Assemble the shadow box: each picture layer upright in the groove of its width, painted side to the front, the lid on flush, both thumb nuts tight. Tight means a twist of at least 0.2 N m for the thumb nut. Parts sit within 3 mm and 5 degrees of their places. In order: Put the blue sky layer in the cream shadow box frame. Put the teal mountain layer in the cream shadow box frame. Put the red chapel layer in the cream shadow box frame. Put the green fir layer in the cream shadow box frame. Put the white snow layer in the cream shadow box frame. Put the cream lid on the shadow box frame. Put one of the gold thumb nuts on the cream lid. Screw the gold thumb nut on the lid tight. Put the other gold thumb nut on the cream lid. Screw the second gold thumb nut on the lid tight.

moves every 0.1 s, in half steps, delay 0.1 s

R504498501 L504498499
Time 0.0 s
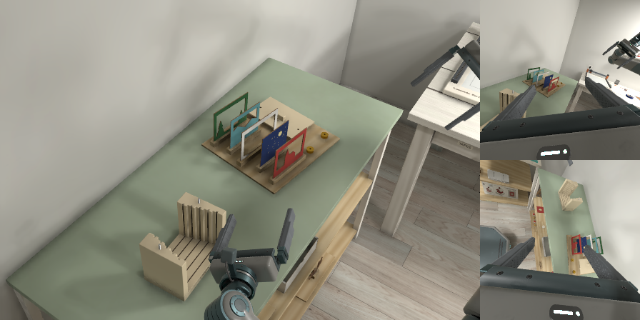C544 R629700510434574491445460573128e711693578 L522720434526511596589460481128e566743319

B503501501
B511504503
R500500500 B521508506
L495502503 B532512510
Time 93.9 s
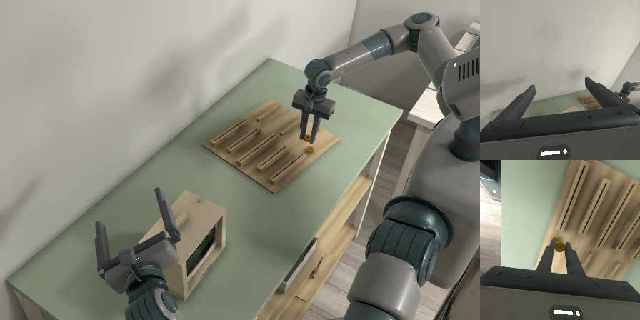C544 R568790575500600500411500546026e648699600 L453705424470511595586459532128e529733308

R414456408500454500500e388476485
R415458408498454499500e386478477
R415458408498454499500e385478472
R415460408499454502500e384480464
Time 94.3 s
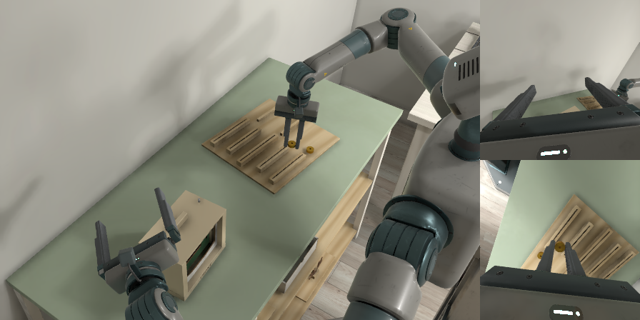C544 R550782557501600500401501516026e623694596 L453705424470512595586459532128e529734308

R414456408499454502500
R415460408499454502500
R415458408499454502500
R415460408499456502500
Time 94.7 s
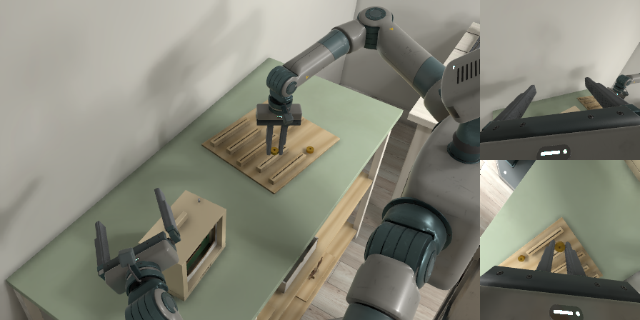C544 R535775541500600500401500488026e603690589 L452705424470511595586459532128e529734308

R415458408499454502500
R415458408500454500500e395478429
R415458408500454500500
R415458408499454502500
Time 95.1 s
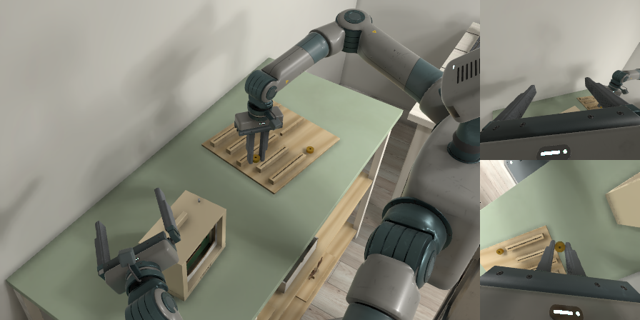C544 R521769527501600500407500464026e590688580 L452705424470511595586459532128e529733308

R415460408499454502500
R415458408499454502500
R415460408499454502500
R415462408499454502500
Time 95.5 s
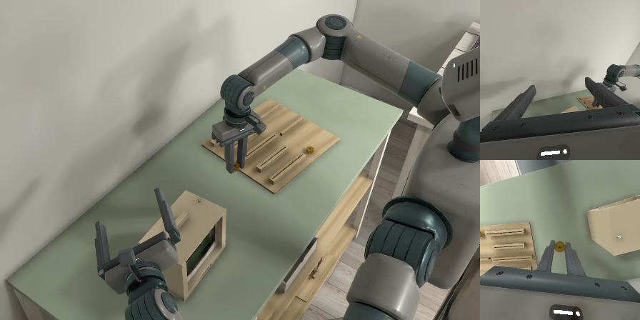C544 R506762510501600500420500440026e574685566 L452705424470511595586459532128e530733308

R415464408499454502500
R417468411499454502500
R424474417499456502500
R435482428499456502500
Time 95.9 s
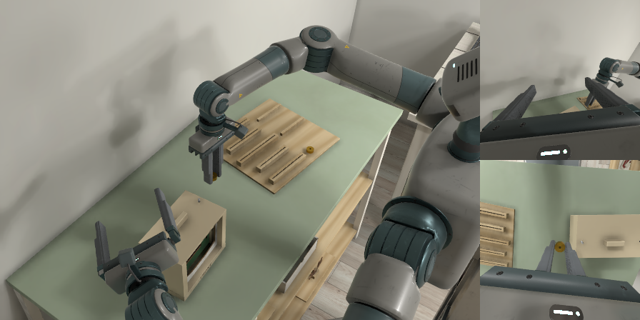C544 R489756493501600499443500418026e557684544 L452705424470511595586459532128e530733308

R448492442501462502500
R462502458501470502500
R478512475
R491516489499492502500
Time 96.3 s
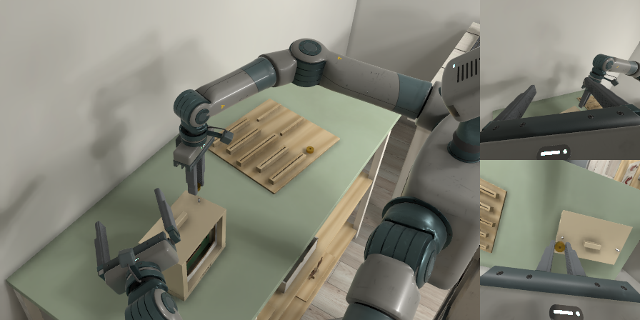C544 R481755484501600500459500409026e552685533 L452705424470511595586459532128e529733308

R497516495
R502510501
hold
hold
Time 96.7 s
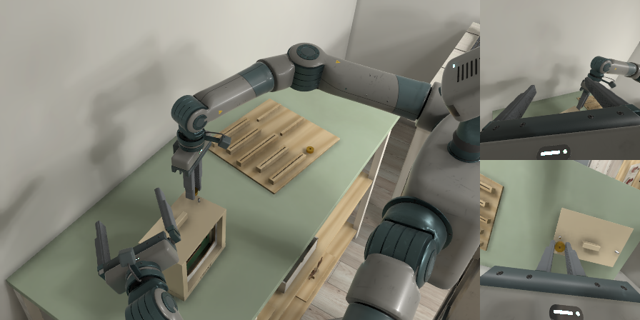C544 R480758483500600500461500408026e551687531 L452705424471511595586459532128e529733308

hold
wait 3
R506498502
hold
hold
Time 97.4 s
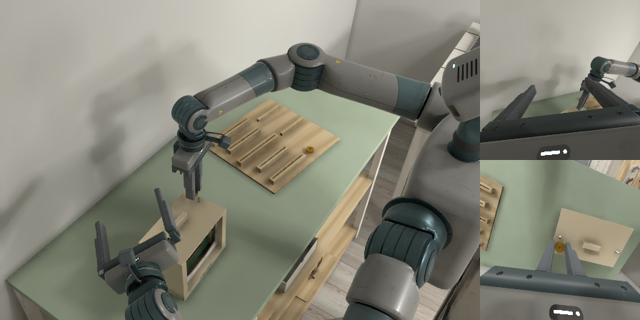C544 R480758483500600500461500408026e551687532 L452705424470511595586459532128e530733308

hold
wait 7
R509498498
R513498497
R517500498
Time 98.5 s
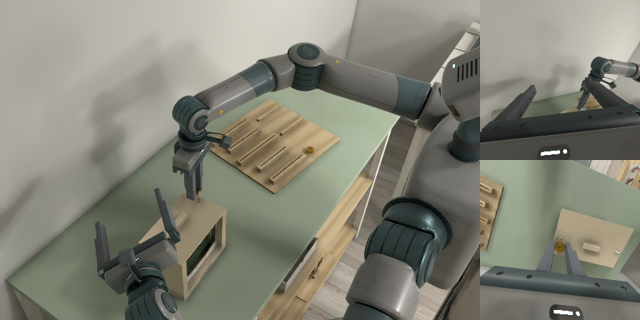C544 R481758483500600500461500408026e552687532 L452705424470511595586459532128e530733308

R518500497
R518500497
R516502496
R513506499
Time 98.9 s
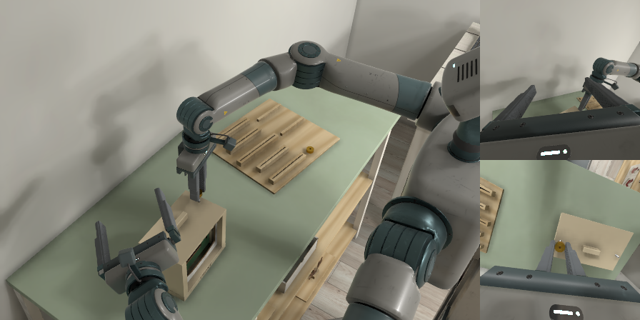C544 R483759483500600500461500408026e552687533 L452705424471511595586459532128e530733308

R508508500
R506510500
R504510499
R504510501
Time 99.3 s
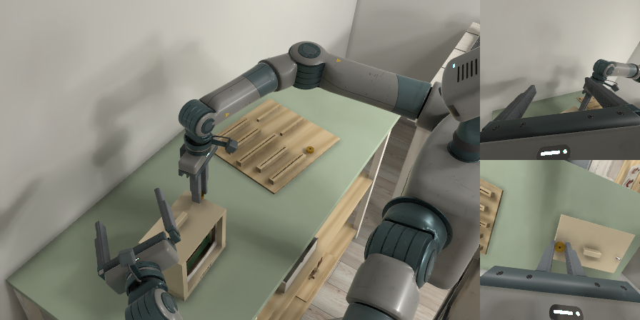C544 R484761482500600500461500408026e552688534 L452705424470511595586459532128e530733308

R504508501
R504508501
R504496501
hold
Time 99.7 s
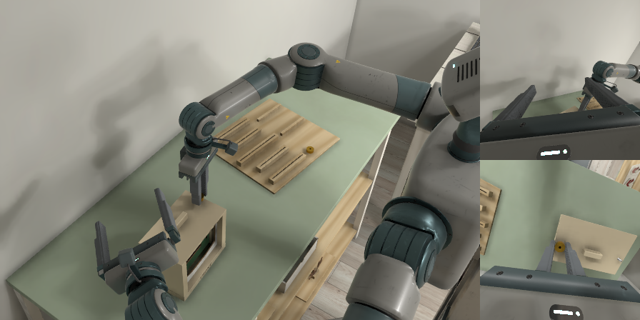C544 R484762482500600500461500408026e552689534 L452705424470511595586459532128e530733308

hold
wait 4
R504500501
R504502501
R504504501
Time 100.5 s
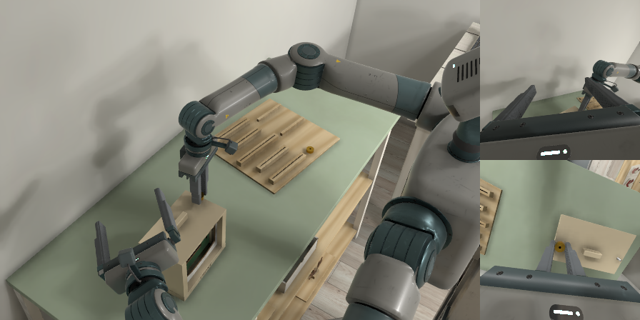C544 R484761482500600500461500408026e552688534 L452705424470511595586459532128e530733308

R504506501
hold
R504504501
R504504501
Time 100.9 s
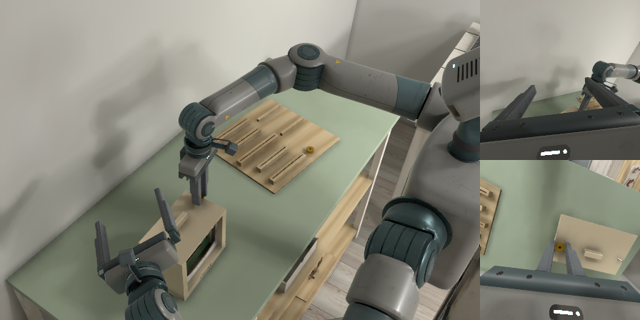C544 R484763482500600499461500408026e552689534 L452705424470511595586459532128e530733308

R504504501
R504504501
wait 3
R504502501
hold
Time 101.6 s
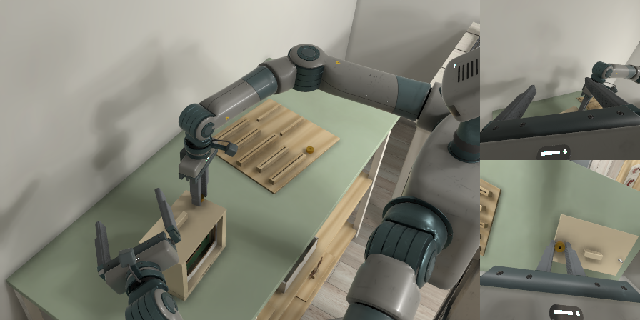C544 R484763482500600500461500408026e552689534 L452705424470511595586459532128e529733308

hold
R501504502
R503502503
R505502504
R508502502
R506504502
R504504499
R506502500
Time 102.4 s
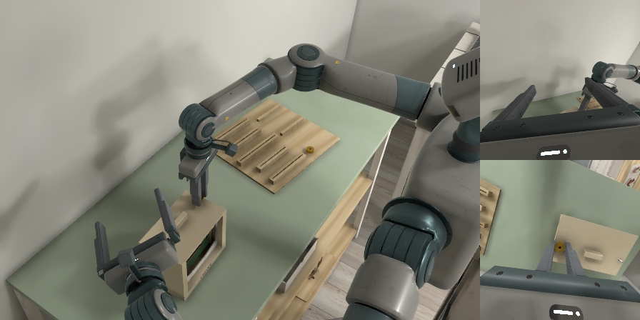C544 R484763482500600500461500408026e552689534 L452705424470511595586459532128e529733308

hold
R502502499500500500500
hold
R502504499
R502502501
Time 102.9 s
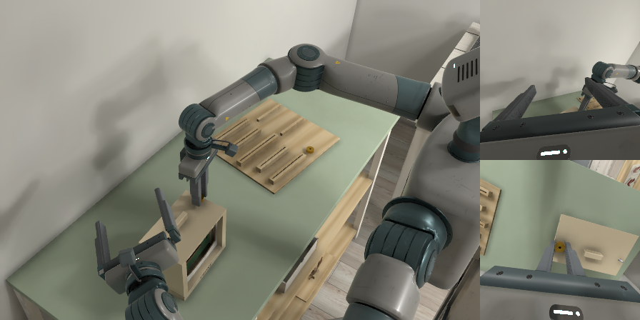C544 R484763482500600500461500408026e552689534 L453705424471511595586459532128e529733308

R500502500
R499504502
hold
R501502504
R500504506
hold
R503502505
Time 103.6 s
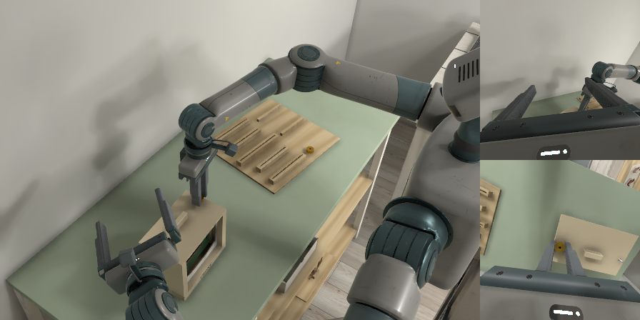C544 R484763482500600500461500408026e552690534 L453705424470511595586459532128e529733308

R502502507
R504502507
R506504508
R507504506
R507502504
R507502504
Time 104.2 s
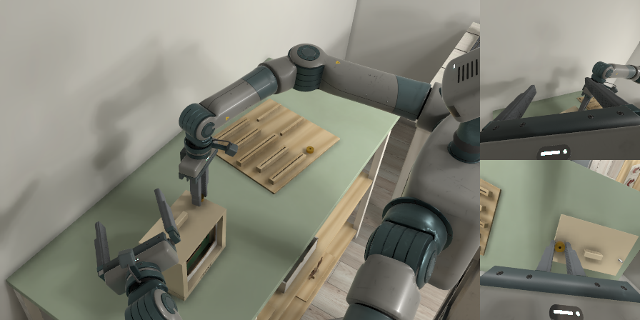C544 R484763482500600500461500408026e552689535 L452705424470511595586459532128e529733308

R510502503
R508504500
R509502498
R507502496
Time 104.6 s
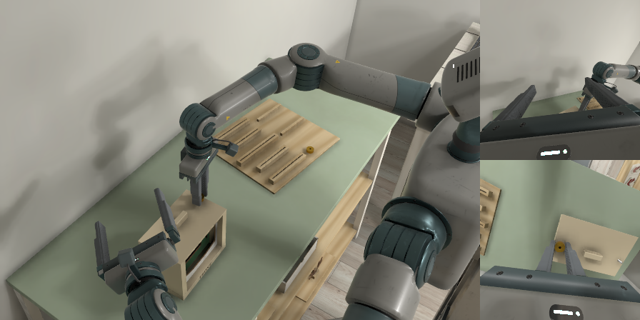C544 R484763483500600500461500408026e553689535 L452705424470511595586459532128e529733308

R506502493
R507504491
R505502489
R503502488
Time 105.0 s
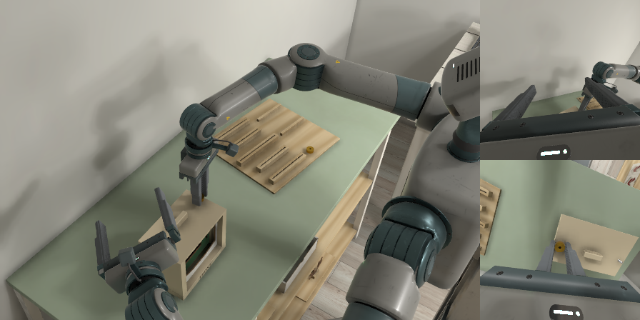C544 R484763483500600500460500408026e552689534 L453705424471511595586459532128e529733308

R501504488
R499502489
R500502494
R499502496
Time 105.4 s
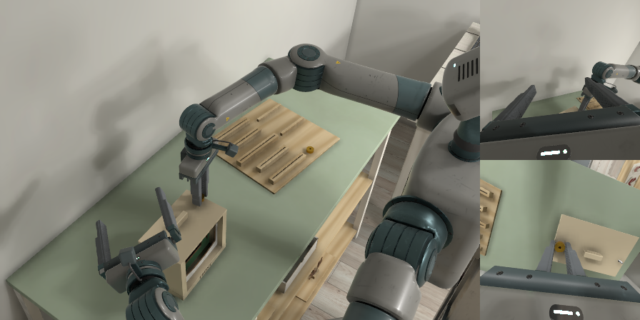C544 R484763483500600501460501408026e552689534 L453705424471511595586459532128e530733308

R501504498
R502502501
R503502503
R505502504499502502500
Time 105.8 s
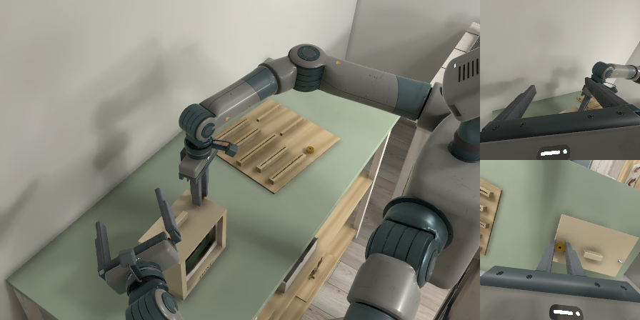C544 R484763483500600500460500408026e552689534 L453705424470511595586459532128e530733308

R507504504
R507502504
hold
hold
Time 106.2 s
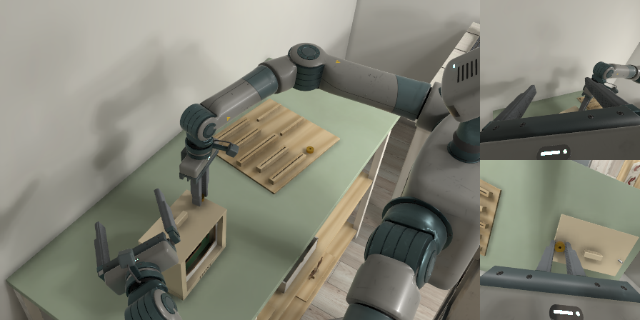C544 R484763483499600500460500408026e553689535 L452705424470511595586459532128e530733308

R505504504
hold
R505502505
R504502507
R502504509
hold
R501504511
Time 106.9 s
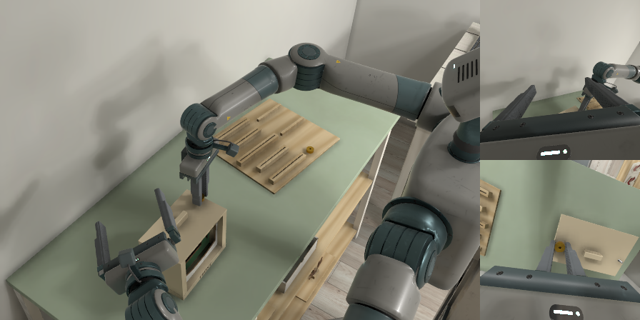C544 R485763483500600500460500408026e553689535 L453705424470511595586459532128e529733308

R501502513
R498504514
hold
R499504510500500500500
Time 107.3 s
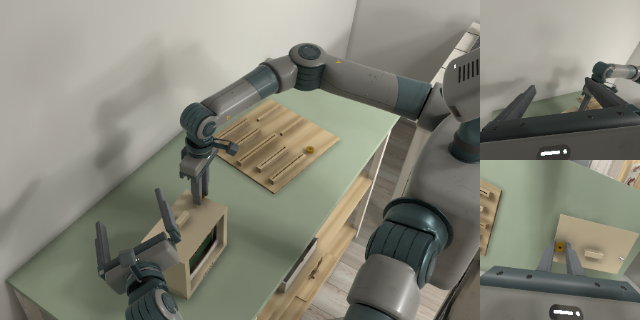C544 R485763483500600500460500408026e553690535 L453705424470511595586459532128e529733308

R500502506
R501500504
R502498501
R504498499
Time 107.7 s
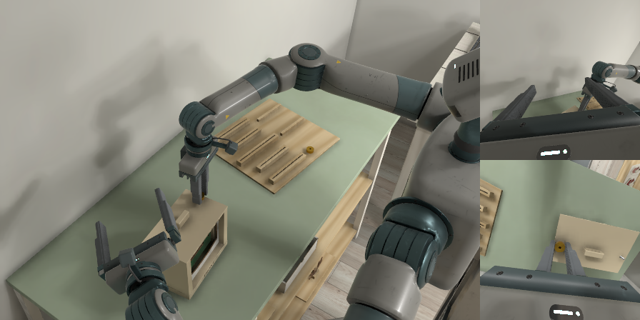C544 R484763484500600499460500408026e553690535 L453705424470511595586459532128e529733308

R505500497
hold
R502500499
R500502500
